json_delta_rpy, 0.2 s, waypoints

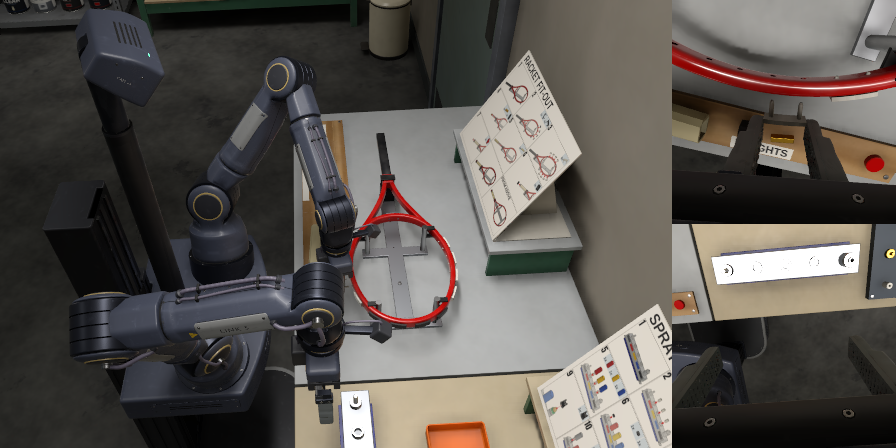R 307 -388 345, 0 0 -100, 0 -100 0, 110. L 345 28 80, 0 1 -100, 17 -99 -1, 35. Base. Camera 322 -901 1231, 2 70 -72, 100 -6 -3

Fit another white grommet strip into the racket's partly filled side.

{"right": {"position": {"x": 0.0, "y": 0.1, "z": 0.2}}, "left": {"position": {"x": 1.0, "y": 0.3, "z": -1.3}, "rotation": {"roll": -0.1, "pitch": -0.2, "yaw": 0.0}, "grip": 0.23}}
